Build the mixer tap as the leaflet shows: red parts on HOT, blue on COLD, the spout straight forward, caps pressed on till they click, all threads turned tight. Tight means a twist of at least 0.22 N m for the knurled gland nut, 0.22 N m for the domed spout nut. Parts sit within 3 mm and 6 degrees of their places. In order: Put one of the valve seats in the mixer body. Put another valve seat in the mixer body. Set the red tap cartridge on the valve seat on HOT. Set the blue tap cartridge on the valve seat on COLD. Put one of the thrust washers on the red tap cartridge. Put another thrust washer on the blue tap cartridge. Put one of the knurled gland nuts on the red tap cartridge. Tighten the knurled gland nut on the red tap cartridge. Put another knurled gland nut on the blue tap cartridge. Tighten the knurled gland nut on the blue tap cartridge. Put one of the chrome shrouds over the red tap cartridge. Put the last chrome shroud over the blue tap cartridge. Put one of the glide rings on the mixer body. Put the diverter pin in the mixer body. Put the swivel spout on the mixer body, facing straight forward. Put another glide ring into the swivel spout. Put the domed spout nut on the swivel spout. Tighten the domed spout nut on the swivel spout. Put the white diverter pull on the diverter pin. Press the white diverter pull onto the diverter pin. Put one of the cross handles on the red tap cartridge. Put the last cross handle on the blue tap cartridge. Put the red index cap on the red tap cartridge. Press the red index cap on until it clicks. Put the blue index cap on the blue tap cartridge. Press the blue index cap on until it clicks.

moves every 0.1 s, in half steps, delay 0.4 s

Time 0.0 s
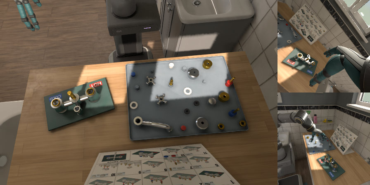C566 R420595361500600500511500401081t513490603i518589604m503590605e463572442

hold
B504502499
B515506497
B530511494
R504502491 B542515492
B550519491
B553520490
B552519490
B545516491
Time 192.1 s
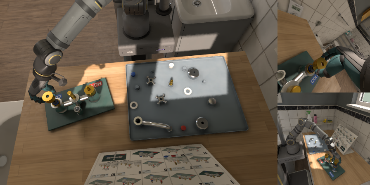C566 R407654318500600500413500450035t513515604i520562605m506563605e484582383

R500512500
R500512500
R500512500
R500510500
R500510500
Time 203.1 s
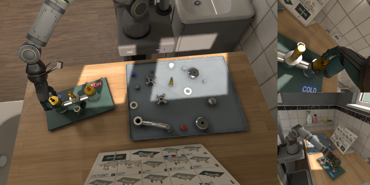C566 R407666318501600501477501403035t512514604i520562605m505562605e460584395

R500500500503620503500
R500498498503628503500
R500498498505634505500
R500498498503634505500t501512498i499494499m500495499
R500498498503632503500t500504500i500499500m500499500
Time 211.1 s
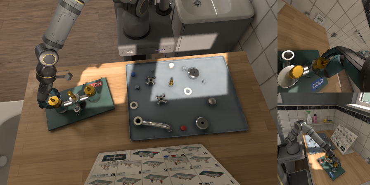C566 R407666318501600500431501428035t513515604i520562605m505563605e475583385

R500498498503632505500t500512498i499494499m500494499
R500498498503630503500t500505500i500498500m500498500
R500500498504624501500t501500500i500501500m500501500
R502500498504588501500t502500500i500502500m500502500
R504502501504542499500t502499500i500503500m500502499
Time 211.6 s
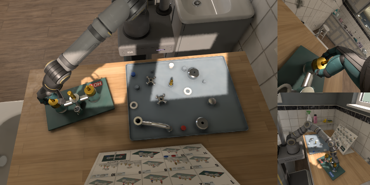C566 R407666318501600499401501512035t513514605i520561605m505562605e492602365

R504502501502476498500t502498500i500504500
R502502500500422498500t501496500i500505500m500503500
R502500502500388500500i500503500m500503500
R503500503500374500500t500499500i500503500
R503502503500368500500t499501500i500501500
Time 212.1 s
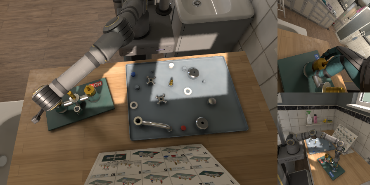C566 R407666318500600500430500571039t513512605i521563606m506565605e480616360

R503504503500368500500
R502502500500374502500
R500498498500384502500
R500494498498390502500
R500492498498392502500
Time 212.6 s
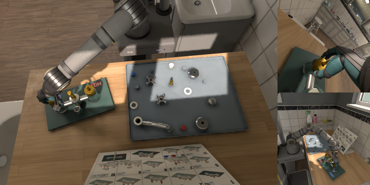C566 R407667318502600500400502492046t514510605i521568606m505568605e489592371

R498490498498392502500
R498490498496386499500
R497492497497378497500t500502500i499498500m500499500
R497492497497370497500t500505500i499495500m500495500
R496494499497370497500i500495500
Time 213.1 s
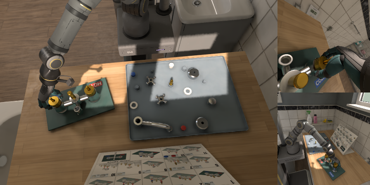C566 R407668319500600502442502419045t513510605i521568606m505568605e466583391

R498498502497404497500t500505500i500495500m500495500
R497500503497448497500t499500500i500494500m500495500
Rt499501500i500498500m500499500
Rt500507499i500495499m500497499
Rt501514497i499493498m500495498
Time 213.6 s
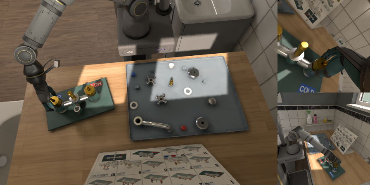C566 R407666318499600501523502403040t514512605i520564606m505564605e449593396

R500500502500502500500t501517497i499491498m500492498
R500500500500536500500i499491498
R500500498502580500500t501516497i499489498m500491498
R500500500502616500500
R502500500502628500500
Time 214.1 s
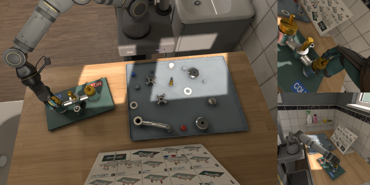C566 R407666318500600500544500410035t513515604i520563605m505563605e445599395

R502502502500624500500
R502502502500616500500
R502504502500610500500
R502504500502608500500
R500502500502606502500t503516497e625536399
